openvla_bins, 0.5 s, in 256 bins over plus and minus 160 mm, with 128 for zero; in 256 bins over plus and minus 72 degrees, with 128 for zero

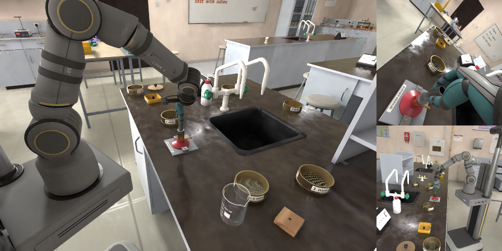R -29 -22 768, -2 86 51, -15 -51 85, 12, tips 13 26 104, 19 51 104, 5 50 104. Camera 503, 2 -85 -52

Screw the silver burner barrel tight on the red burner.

128 128 128 126 184 161 0 128 128 128 128 128 128 128 128 128
